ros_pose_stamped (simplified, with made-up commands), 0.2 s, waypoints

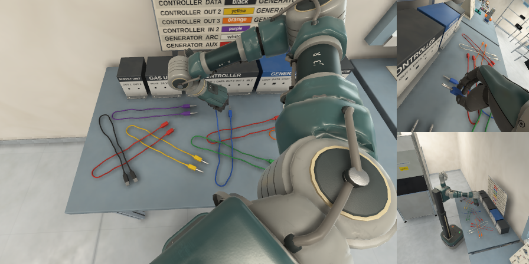R 409 -358 891, 8 -12 -99, -63 -78 4, 7, tips 15 35 124, 24 59 125, 6 56 125, -10 40 66, -21 39 59. Base. Head -37 60. Camera 104 -46 1441, 39 -30 -87, -61 -79 0
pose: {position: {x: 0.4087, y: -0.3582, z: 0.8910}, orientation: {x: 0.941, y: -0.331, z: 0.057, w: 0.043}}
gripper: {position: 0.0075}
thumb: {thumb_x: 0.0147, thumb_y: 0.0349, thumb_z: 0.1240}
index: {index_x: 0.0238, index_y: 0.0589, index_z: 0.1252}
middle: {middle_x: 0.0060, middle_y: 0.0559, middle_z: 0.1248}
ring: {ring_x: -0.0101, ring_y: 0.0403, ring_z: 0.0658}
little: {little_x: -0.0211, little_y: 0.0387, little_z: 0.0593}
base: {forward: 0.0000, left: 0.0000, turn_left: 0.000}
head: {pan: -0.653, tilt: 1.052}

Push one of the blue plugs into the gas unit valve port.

pose: {position: {x: 0.4403, y: -0.3161, z: 0.9001}, orientation: {x: 0.944, y: -0.323, z: 0.055, w: 0.046}}
gripper: {position: 0.0000}
thumb: {thumb_x: 0.0171, thumb_y: 0.0533, thumb_z: 0.1181}
index: {index_x: 0.0219, index_y: 0.0495, index_z: 0.1222}
middle: {middle_x: 0.0060, middle_y: 0.0496, middle_z: 0.1212}
ring: {ring_x: -0.0101, ring_y: 0.0404, ring_z: 0.0632}
little: {little_x: -0.0206, little_y: 0.0387, little_z: 0.0569}
head: {pan: -0.652, tilt: 1.051}
